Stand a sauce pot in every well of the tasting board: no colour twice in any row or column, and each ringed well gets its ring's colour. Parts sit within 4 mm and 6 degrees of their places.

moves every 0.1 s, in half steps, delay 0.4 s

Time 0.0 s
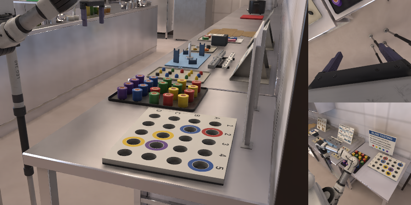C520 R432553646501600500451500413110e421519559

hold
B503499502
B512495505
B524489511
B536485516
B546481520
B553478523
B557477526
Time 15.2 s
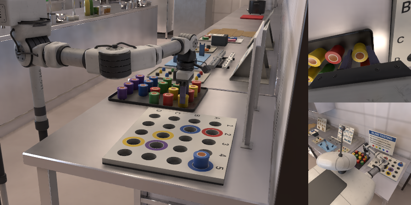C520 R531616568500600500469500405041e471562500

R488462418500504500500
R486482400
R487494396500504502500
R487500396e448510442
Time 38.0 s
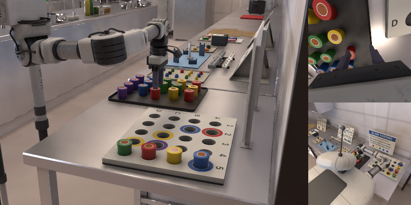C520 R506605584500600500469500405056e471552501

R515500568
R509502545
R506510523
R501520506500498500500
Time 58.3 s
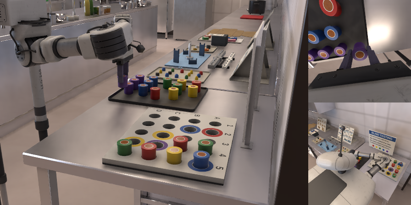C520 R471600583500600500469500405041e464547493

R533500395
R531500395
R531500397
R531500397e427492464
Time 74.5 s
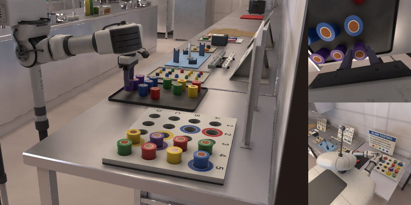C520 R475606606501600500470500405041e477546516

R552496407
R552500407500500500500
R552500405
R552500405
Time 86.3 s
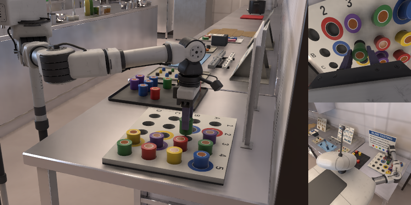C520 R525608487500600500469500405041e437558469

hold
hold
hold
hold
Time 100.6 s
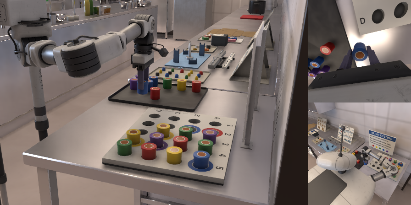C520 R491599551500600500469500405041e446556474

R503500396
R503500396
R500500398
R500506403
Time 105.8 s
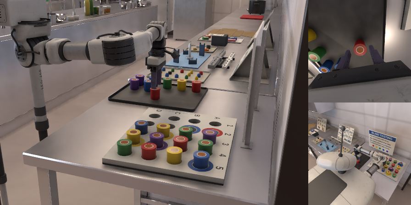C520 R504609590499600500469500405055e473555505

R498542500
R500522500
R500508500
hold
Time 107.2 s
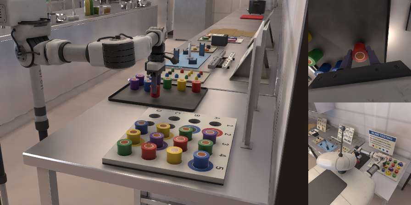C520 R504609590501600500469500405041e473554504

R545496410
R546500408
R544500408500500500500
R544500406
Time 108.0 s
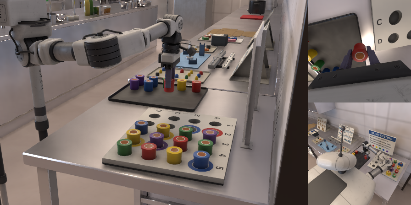C520 R519599559500600500469500405041e461553488

R546500406
R546502408
R546502408
R544500408
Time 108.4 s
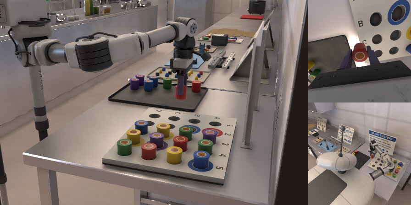C520 R528599538500600500469500405041e457554484

R544502408
R543508414
R538514425
R525522450
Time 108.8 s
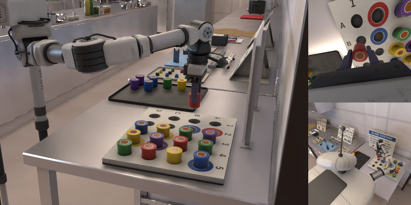C520 R539599516500600501469500405041e456554483

R513528473
R505530490
R502526498
R502516502
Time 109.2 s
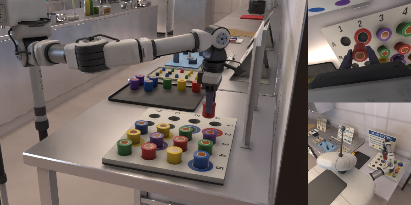C520 R547602500500600501469501405041e459555485

hold
hold
hold
R502510500
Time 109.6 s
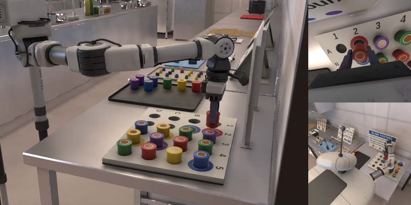C520 R548608498500600500469500405041e459558485

R504520500
R502526502
R500528502
R500524500
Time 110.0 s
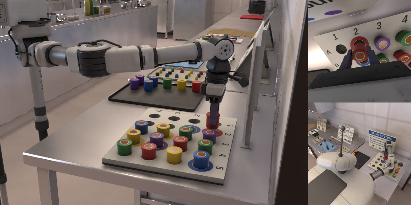C520 R548608499500600500469500405041e459558485

R500520500500500500515
R500512500
hold
hold
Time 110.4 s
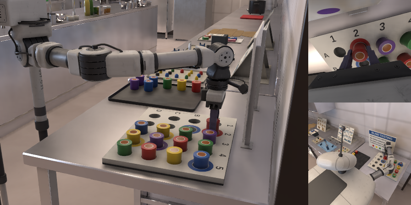C520 R548615499500600500469500405041e459561485

hold
hold
R500476500
R497452506
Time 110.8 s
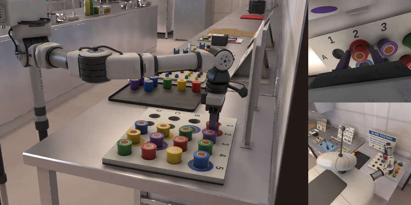C520 R548616499500600500469500405056e459562485

R487448531
R474458560
R463476583
R458492594
R456498598
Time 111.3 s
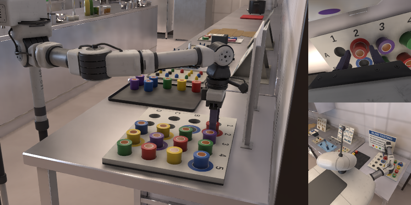C520 R548609500500600500469500405056e459558485

R456500600e504508502
R456500600
R458500600
R458500600
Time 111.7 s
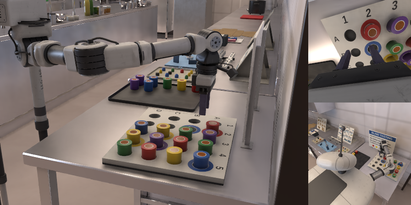C520 R539605521500600500469500405056e457556483

R456500598
R456498598
R456498598
R458500600
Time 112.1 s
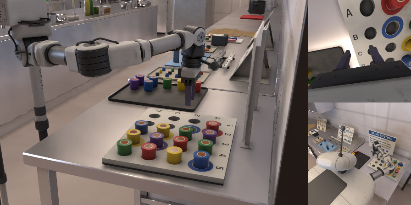C520 R530605540500600500469500405056e459557486

R458500600
R456500598
R456500598
R456500598
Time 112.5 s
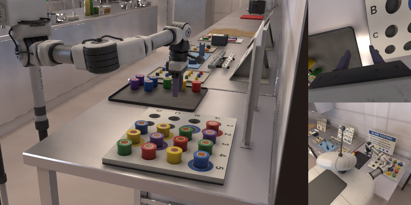C520 R521605561500600500469500405056e465556492

R456500598
R458500598
R458500598
R458500592
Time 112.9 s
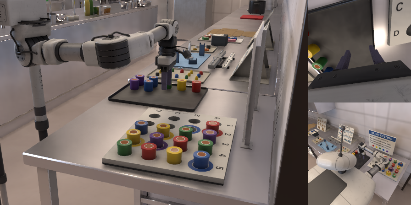C520 R511605583500600500469500405056e473554504

R463500583
R471500563
R481502544500500500500
R490512521
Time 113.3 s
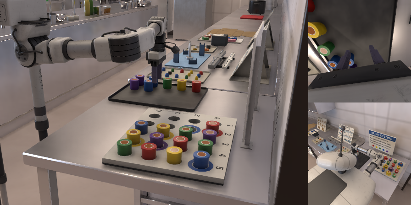C520 R501605607500600500469500405056e479553519

R497520508
R500516500
hold
hold
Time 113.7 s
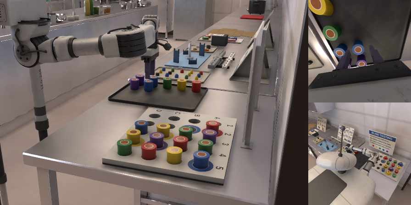C520 R496605617500600500469500405056e482553528

hold
R500526502
R500548504500500500460
R500542502
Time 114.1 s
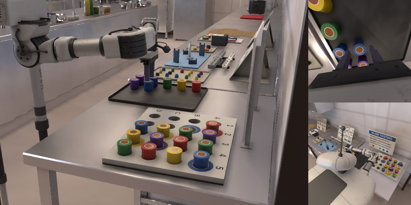C520 R496608617500600500469500405056e482554528

R500522500
R500508500
hold
hold
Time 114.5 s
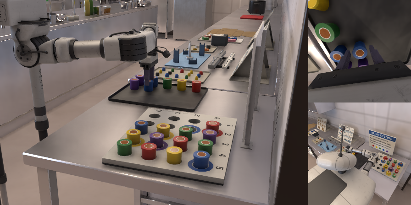C520 R496615617500600500469500405056e482557528

R500500500500500500490
R500500500500500500490
R500490500500500500490
R500470500e500494502
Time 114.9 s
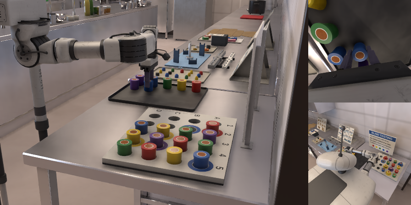C520 R496616617500600500469500405041e482558528

R500448496
R503430490
R511430469
R521450434
R527474408
R531492399
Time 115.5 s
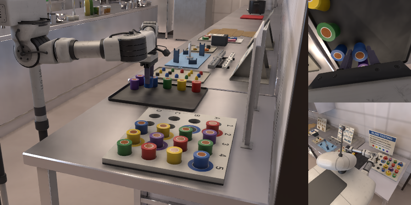C520 R496608617500600500469500405041e482554527

R532498399
R533500397
R533500397
R531500399
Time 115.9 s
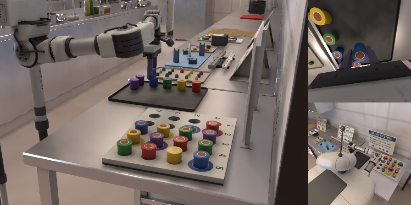C520 R502599599500600500469500405041e477551512

R531500399
R533500397500500500500
R533500397
R533500397
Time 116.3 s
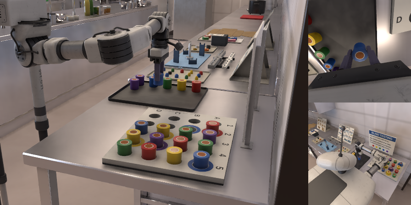C520 R509599576500600500469500405041e468553497

R532500399
R532500399
R531500397
R531500397
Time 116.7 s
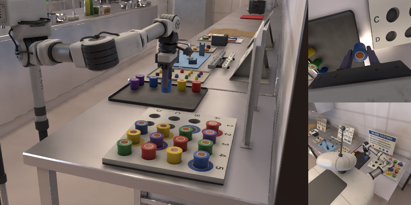C520 R515599557500600500469500405041e459554485

R533500397
R533502397
R530504403
R527510408
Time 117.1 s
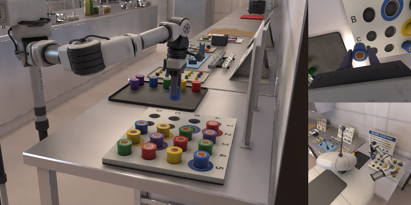C520 R522599534500600500469500405041e451555478

R521518428e493514493
R515526455e496520496
R508530481
R503530494
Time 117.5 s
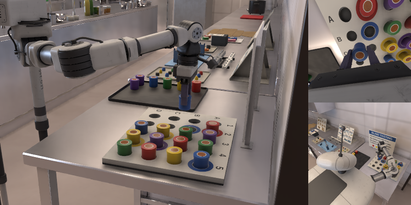C520 R528600513500600500469500405041e447556475

R500520500
R498510502
hold
hold
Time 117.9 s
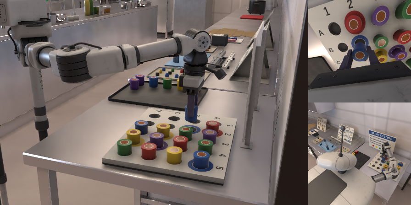C520 R531605504500600500469500405041e447560474

hold
R500516500
R500532502
R500540502
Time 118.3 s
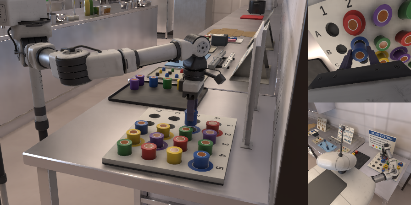C520 R531607504500600500469500405041e446560474

R500534500500500500514
R500522500
hold
R500502500
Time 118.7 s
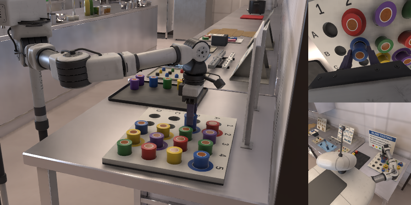C520 R531614504500600500469500405041e446563474

hold
hold
hold
R500474502
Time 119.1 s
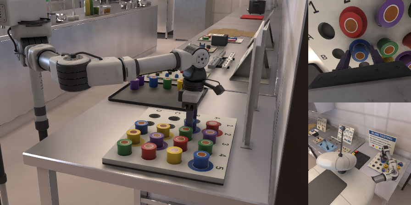C520 R531616504500600500469500405055e446565474

R499450508
R496448540
R493462572
R490480596
R489494607
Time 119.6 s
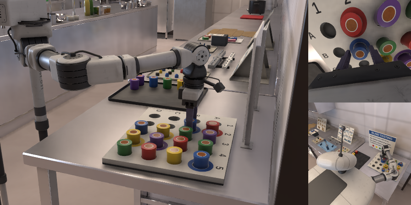C520 R531611505500600500469500405055e446562474

R488500613
R488500613
R487500611e540504538
R487500611e542504542
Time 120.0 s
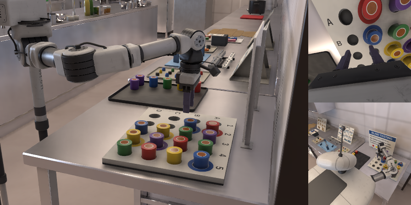C520 R529605524500600500469500405055e452559478

R488500613e545498551
R488500613e546496557
R488500613e546500561
R489500611
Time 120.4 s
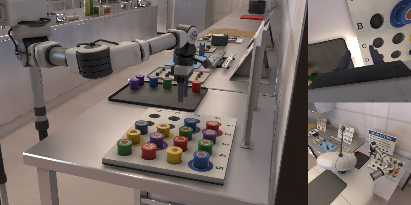C520 R526605549500600500469500405055e461559487

R489502611
R488502613
R488500613
R486498613
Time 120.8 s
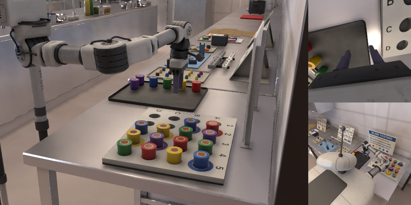C520 R523606576500600500469500405055e471558501

R489498611
R489500609
R489502605
R490500596
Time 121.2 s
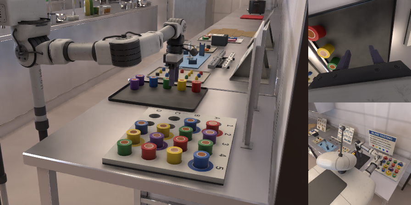C520 R521605598500600500469500405055e479557518

R492500574
R495502550
R498512524
R499520508
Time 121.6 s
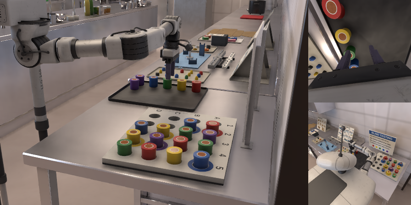C520 R518605623500600500469500405055e484556538

R500516500
hold
hold
hold
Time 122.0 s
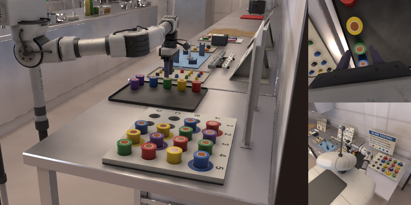C520 R518608628500600500469500405055e484557544

R498524500498500500500
R498546502498500500461
R500542502
R500522500
R500508498
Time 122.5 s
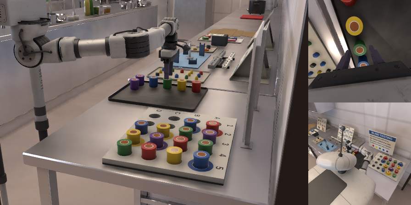C520 R518610627500600500469500405055e485558544

hold
R500504500500500500490
R500504500500500500490
R500502500500500500490
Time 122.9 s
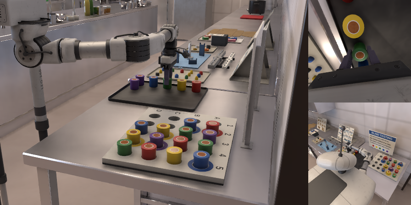C520 R518616628500600500469500405041e485561544

R500484500
R500462498
R501436494e498474498
R500426482e497470488
R499440450e494474457
R499462415
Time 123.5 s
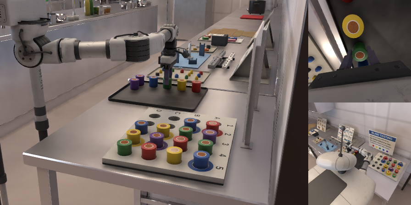C520 R518614628500600500469500405041e485559544

R496482397
R495492393
R495500393
R497500393
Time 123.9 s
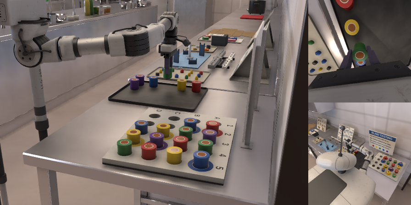C520 R518601620501600500469500405041e483554534

R497500393
R497500393
R497500393
R497500393e452514423
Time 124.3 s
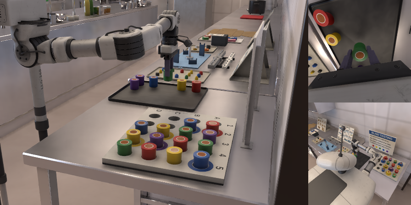C520 R517599594501600500469500405041e477554513

R497500393
R497498393
R497498393500500500500e440490436
R495500393e434474439
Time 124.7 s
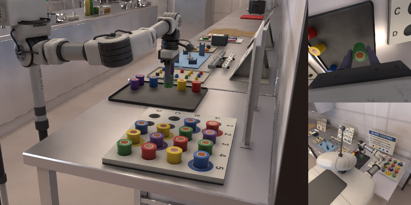C520 R516599573500600500469500405041e467555495

R495500393e437480447
R497498393
R497500393
R497502393
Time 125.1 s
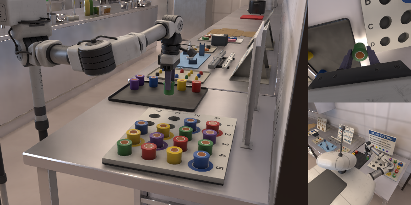C520 R515599550500600500469500405041e454554481

R498506401
R499512413
R498522439
R497530468
